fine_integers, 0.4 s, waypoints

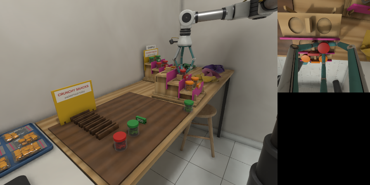R 481 -377 153, 2 -1 -100, -43 -90 0, 39, tips 0 -26 199, 23 12 199, -22 12 199. Base. Camera 103 471 370, 62 -70 -36, -76 -64 -6
48077,-37699,15280,30593,-6919,297,3861,0,-2611,19882,2295,1232,19873,-2183,1210,19856,0,0,0

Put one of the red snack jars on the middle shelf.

48077,-37699,15080,30584,-6915,290,4123,0,-2746,19883,2427,1329,19885,-2320,1286,19862,-6,-5,0
